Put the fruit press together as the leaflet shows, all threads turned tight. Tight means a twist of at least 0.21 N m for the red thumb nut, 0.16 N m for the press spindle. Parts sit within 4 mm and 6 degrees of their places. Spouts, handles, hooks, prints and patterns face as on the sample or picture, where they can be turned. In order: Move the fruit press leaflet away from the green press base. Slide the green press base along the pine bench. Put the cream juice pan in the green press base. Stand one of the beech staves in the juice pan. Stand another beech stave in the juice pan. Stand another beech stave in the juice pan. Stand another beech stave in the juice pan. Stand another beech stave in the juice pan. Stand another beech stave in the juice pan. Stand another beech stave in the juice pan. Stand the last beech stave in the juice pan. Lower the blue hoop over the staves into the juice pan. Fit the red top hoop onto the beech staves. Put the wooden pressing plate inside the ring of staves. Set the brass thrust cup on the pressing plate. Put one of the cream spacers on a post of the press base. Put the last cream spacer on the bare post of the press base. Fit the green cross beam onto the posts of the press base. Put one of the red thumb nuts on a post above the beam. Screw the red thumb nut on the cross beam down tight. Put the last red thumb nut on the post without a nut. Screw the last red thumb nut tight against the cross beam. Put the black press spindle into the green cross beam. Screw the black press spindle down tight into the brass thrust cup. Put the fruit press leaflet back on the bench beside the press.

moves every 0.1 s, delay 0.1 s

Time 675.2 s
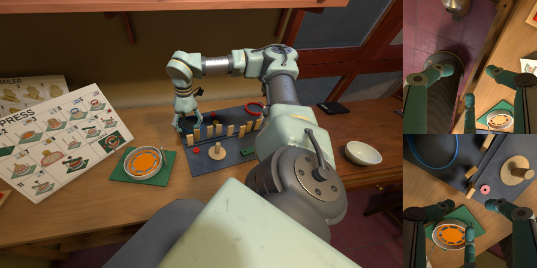C547 R482609363500600500533500406057t500463646i532518646m468518646e553546358 L364593244500600500414500551060t500538647i533481647m467481646e368547175 E451546

R504521501
R502515500
hold
R501502499
hold
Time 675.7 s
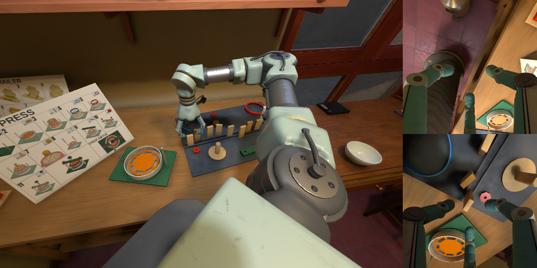C547 R484618364501600500531500405057t500463646i532518646m468518646e554550358 L364593244500600500414500551060t500538647i533481647m467481646e368547175 E451546

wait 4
R500499498
hold
hold
R500498499
hold
R500499499t500503500i497498500m503499500
R500504499t500511500i490495500m510495500
R500509500500500501500t500511500i490495500
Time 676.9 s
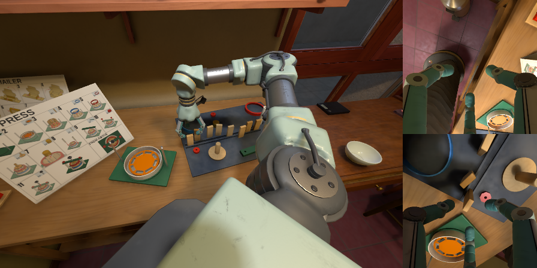C547 R484618364500600500531500405057t500464646i531518646m468518646e554550358 L364593244500600500414500551060t500538647i533481647m467481646e368547175 E451546

R500517500t500511500i490494500m510494500e497503501
R500522500t500511500i490494500m510494500
R500522499t500511500i490494500m510494500
R500518499t500511500i490494500m510494500
R501510499t500503499i495497498m505497498
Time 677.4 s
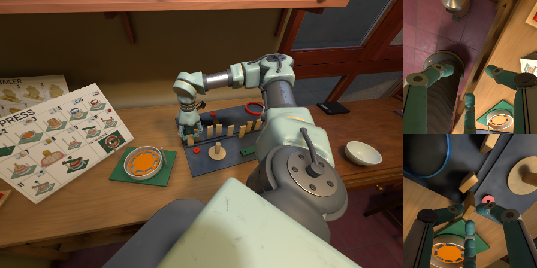C547 R484626364500600500531500405023t500481646i517510647m483510647e553552358 L364593244500600500414500551060t500538647i533481647m467481646e368547175 E451546

R501504499t500514492i482489488m518489488
Rt500526482i471482474m529481474
Rt500531477i469480470m531480470
Rt500531478i476480476m524480477
Rt500530480i473480473m527480473
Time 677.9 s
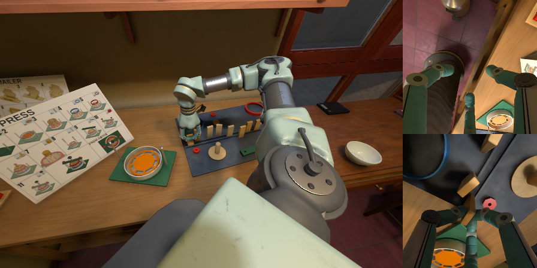C547 R484629364500600500531500405005t500486645i505507642m495507642e553553358 L364593244500600500414500551060t500538647i533481647m467481646e368547175 E451546

hold
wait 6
R501491499500499500500
R500484499500500500500
R493476496501506499500
R484474492501514498500
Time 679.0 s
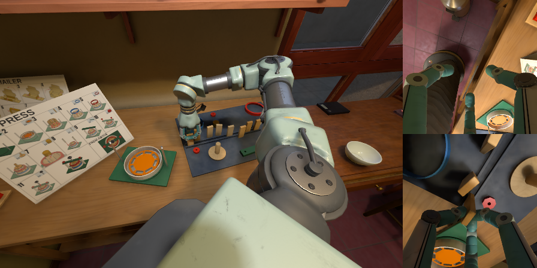C547 R484627364500600500531500405005t500486645i505507642m495507642e553552358 L364593244500600500414500551060t500538647i533481647m467481646e368547175 E451546

R471474487502525497500
R461477482502534496500
R450477478503544495500
R442477474504550495500
R438475472506555495500
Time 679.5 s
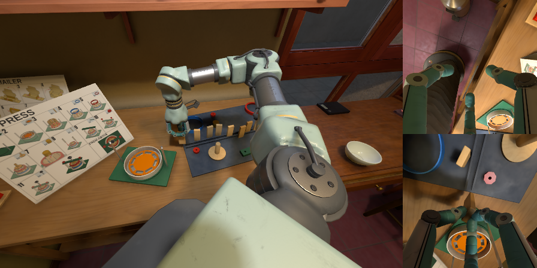C547 R472617359504600502495502400005t500486645i505507642m495507642e539548361 L364593244500600500414500551060t500538647i533481647m467481646e368547175 E451546

R436476471507556495500
R436478472508557496500
R438481473509555496500
R443488475509551497500
R450494479509545497500
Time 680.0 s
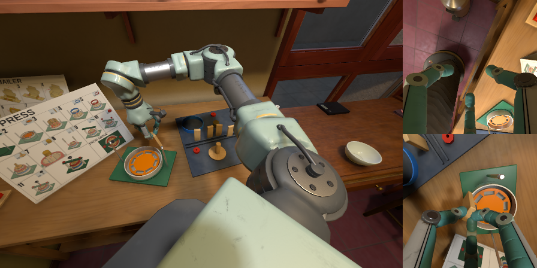C547 R445608348514599504425514435005t500487645i505507642m495507642e507545358 L364593244500600500414500551060t500538647i533481647m467481646e368547175 E451546

R459501483508537498500
R466505488507530499500
R470510489507527499500
R470514490507526499500
R474523490506523499500
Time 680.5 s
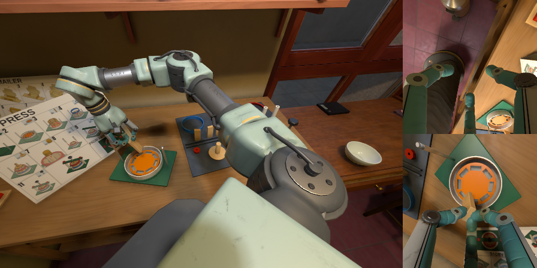C547 R427608341521598506403521486005t500487645i505507642m495507642e485547349 L364593244500600500414500551060t500538647i533481647m467481646e369547175 E451546

R479529492505519500500
R489530495503511500500
R496524498
R500514500
R502507500500500501500
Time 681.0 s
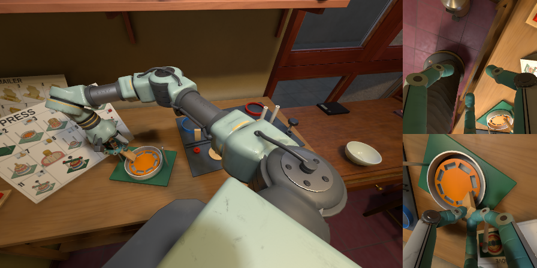C547 R419619338524597507403523511005t500487645i505507642m495507642e475555343 L364593244500600500414500551060t500538647i533481647m467481646e369547175 E451546

hold
hold
hold
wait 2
R502498501
R503498501
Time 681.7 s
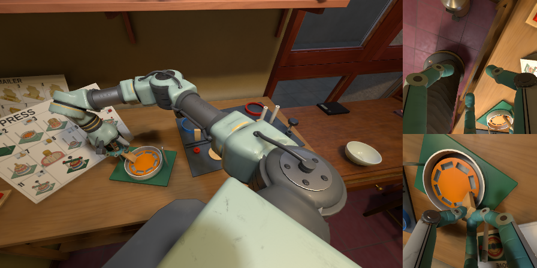C547 R419621338523597507403522511005t500487645i505507642m495507642e475557343 L364593244500600500414500551060t500538647i533481647m467481646e369547175 E451546

hold
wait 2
R502499500
R503499500498498503500
R503500501496496505500
R504502501496496505500
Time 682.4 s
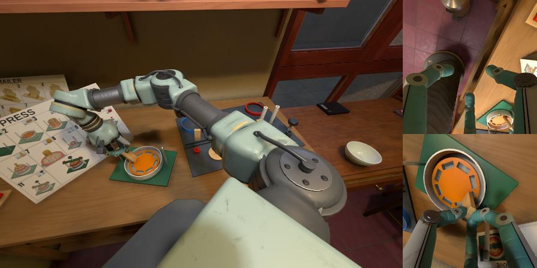C547 R419621338523597507403522511005t500487645i505507642m495507642e476557344 L364593244500600500414500551060t500538647i533481647m467481646e369547175 E451546

R503504500497498503500
R502506499
R502508498499500501500
R502499500500500500500
hold
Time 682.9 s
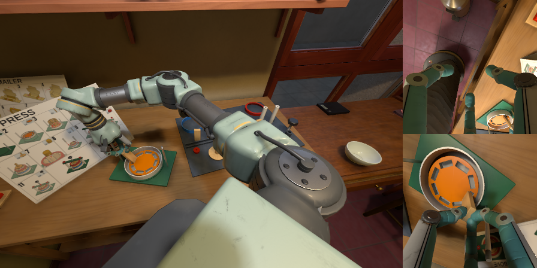C547 R419621339517598504402517507005t500487645i505508642m494507642e479558346 L364593244500600500414500551060t500538647i533481647m467481646e368547175 E451546

hold
R502499500
hold
hold
R501495500
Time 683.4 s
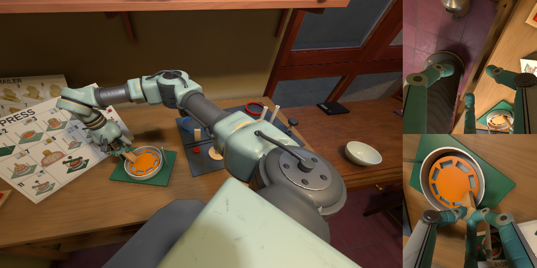C547 R419621338518598504402518507005t500487645i505508642m495507642e479558346 L364593244500600500414500551060t500538647i533481647m467481646e369547175 E451546

R501492500
R501492500
hold
hold
R502498500
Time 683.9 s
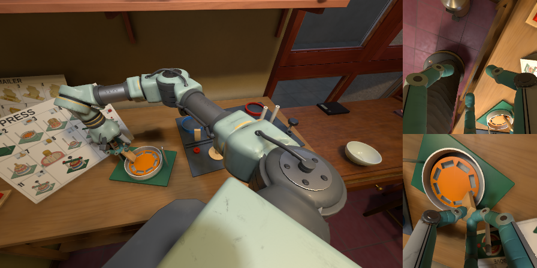C547 R419619338518598504402518507005t500487645i505508642m495507642e479557346 L364593244500600500414500551060t500538647i533481647m467481646e369547175 E451546

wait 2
R501499501496499500500
R501500503491498501500
R501500505486497501500
R502501506484496502500
R502502505488497501500
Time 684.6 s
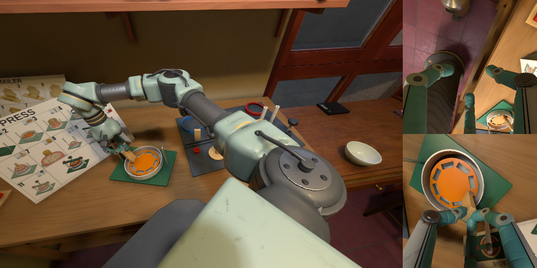C547 R419620339517598496402518504005t500487645i505508642m495507642e480557346 L364593244500600500414500551060t500538647i533481647m467481646e369547175 E451546

R502504503493498501500
R502505500
R501505500499499501500
R502504500501500503500
R504503501503500505500
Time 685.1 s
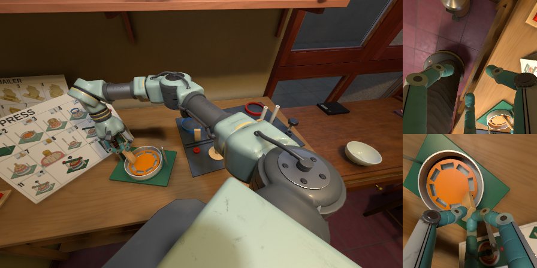C547 R419621340517598486401517499005t500487644i505508642m495507642e480560347 L364593244500600500414500551060t500538647i533481647m467481646e369547175 E451546

R507504500504500508500
R508504498505500510500
R501499501499500499500t500528481
Ri473479472
hold
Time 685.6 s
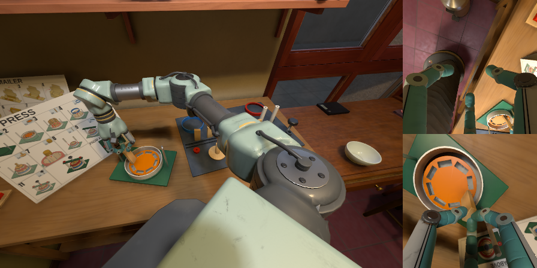C547 R420621340508599490400508499005t500487644i505508642m494507642e486561350 L364593244500600500414500551060t500538647i533481647m467481646e368547175 E451546

hold
hold
hold
R503495500
R502492500
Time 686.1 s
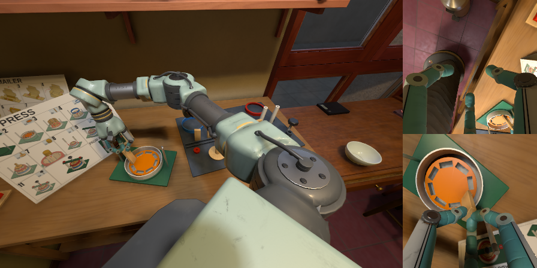C547 R419621340513598487401513499005t500487644i504508642m494507642e482560348 L364593244500600500414500551060t500538647i533481647m467481646e369547175 E451546

hold
hold
hold
hold
R501498498502500500500
R501497496504500499500
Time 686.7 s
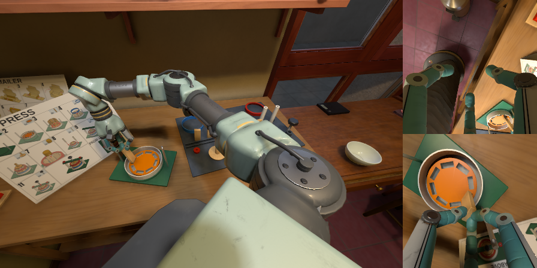C547 R419620340513598487401513499005t500487644i504508642m494507642e483559348 L364593244500600500414500551060t500538647i533481647m467481646e369547175 E451546

R500496494507499498500
R499495493508499497500
R499496494508498497500
R500498494507499498500
R501501496505499499500
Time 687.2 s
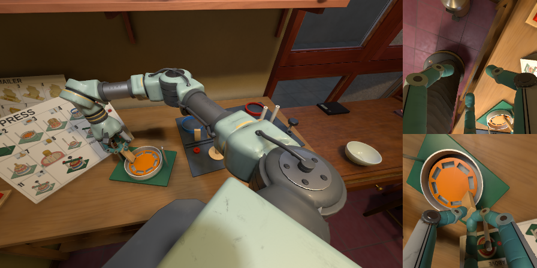C547 R419619339516599496401516499005t500487644i504508642m494507642e480557347 L364593244500600500414500551060t500538647i533481647m467481646e369547175 E451546

R502504498
R501505499
R501504498499500502500
R502503498499500504500
R505501499498500507500
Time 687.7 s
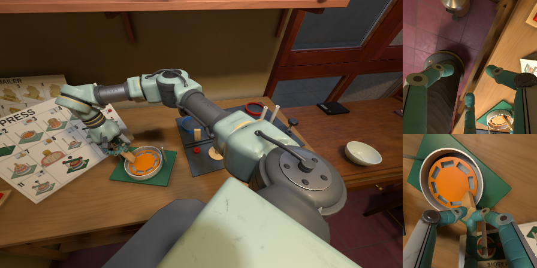C547 R418620338517599500401517499005t500487644i504508642m494507642e479557346 L364593244500600500414500551060t500538647i533481647m467481646e369547175 E451546

R508501502498500509500
R509500502497500510500
R509501502497500510500
R509502502497500509500
R508503502498500508500
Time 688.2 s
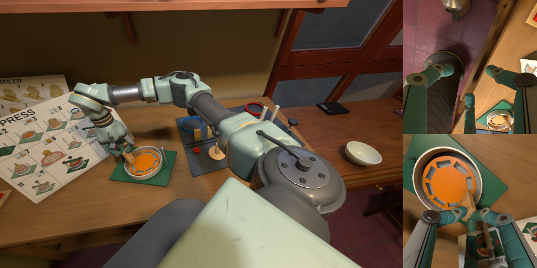C547 R420621338505600497400505498005t500487644i504508642m494507642e487561351 L364593244500600500414500551060t500538647i533481647m467481646e368547175 E451546

R508503502498500507500
R507505502498500506500
R506508502
R501499500500500500500
R501499500500500499500
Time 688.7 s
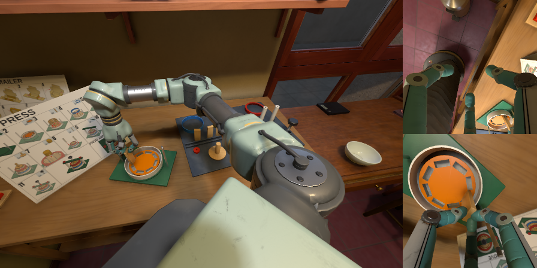C547 R422621339494600494400494498005t500487644i504508642m494507642e495565354 L364593244500600500414500551060t500538647i533481647m467481646e368547175 E451546

hold
R501499500500500500500
hold
R502499499
hold
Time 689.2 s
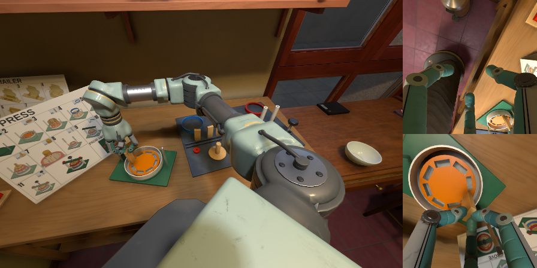C547 R422621338495600494400495498005t500487644i504508642m494507642e495564354 L364593244500600500414500551060t500538647i533481647m467481646e369547175 E451546

R502497500
R502494500
R502492500
R502490500500500501500
R502492500
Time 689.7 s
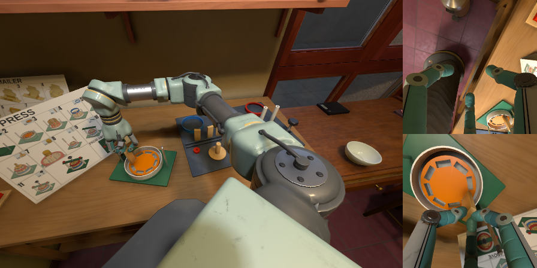C547 R422620338495600495400495498005t500487644i504508642m494507642e495563354 L364593244500600500414500551060t500538647i533481647m467481646e369547175 E451546

hold
hold
hold
hold
R499499500498500498500
R498499501497501494500
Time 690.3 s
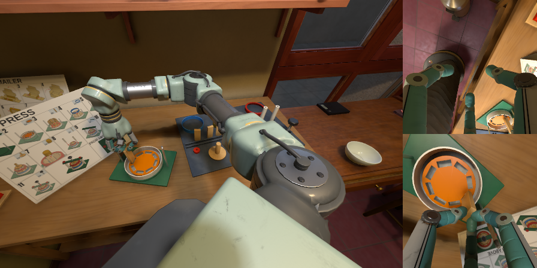C547 R422618339495600494400495498005t500487644i504508642m494507642e495562354 L364593244500600500414500551060t500538647i533481647m467481646e369547175 E451546

R496499502495501491500
R494499503494501489500
R494499503493501489500
R494499503493501488500
R495500503495501490500
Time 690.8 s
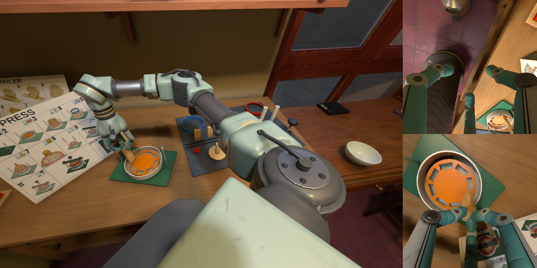C547 R420618340508599486400508500005t500487644i504508642m494507642e488560351 L364593244500600500414500551060t500538647i533481647m467481646e369547175 E451546

R497501502497501493500
R499503501498501496500
R501504500
R501504500500500501500
R502504501502500503500
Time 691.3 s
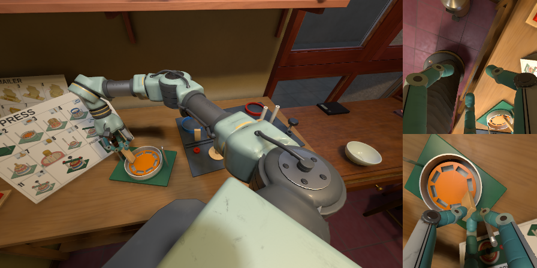C547 R419619340517597482401517500005t500487644i504508642m494507642e480558347 L364593244500600500414500551060t500538647i533481647m467481646e369547175 E451546

R504502501503500505500
R506501499504500507500
R508501497504500508500
R508500497504500509500
R508500497504500509500
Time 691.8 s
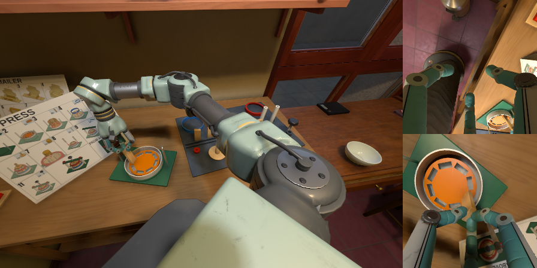C547 R420621340509599486400509501005t500487644i504508642m494507642e485561349 L364593244500600500414500551060t500538647i533481647m467481646e369547175 E451546

R508501496503500508500
R508502496503500507500
R508504496503500506500i473479473
R506506497503500505500
R505507498
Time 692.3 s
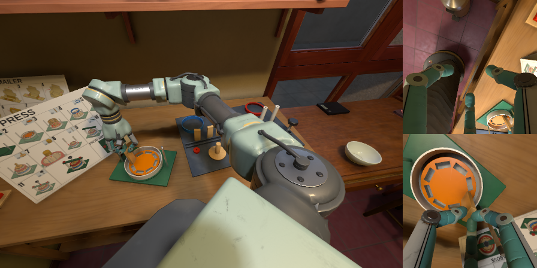C547 R422621339497600492400497501005t500487644i504508642m494507642e493564354 L364593244500600500414500551060t500538647i533481647m467481646e368547175 E451546

R501499500499500500500m528480473
hold
R500499502m528480472
hold
hold
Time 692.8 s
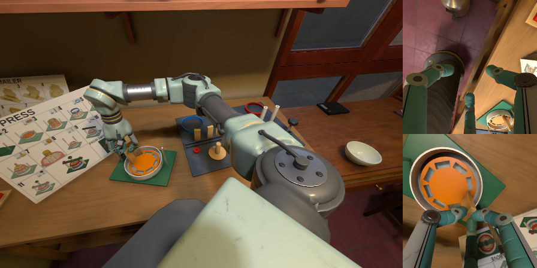C547 R422621339496600491400496501005t500487644i504508642m494507642e494564354 L364593244500600500414500551060t500538647i533481647m467481646e369547175 E451546

hold
R502495499501500500500
R501491498502500498500
R497491497506501493500
R492493495508501488500
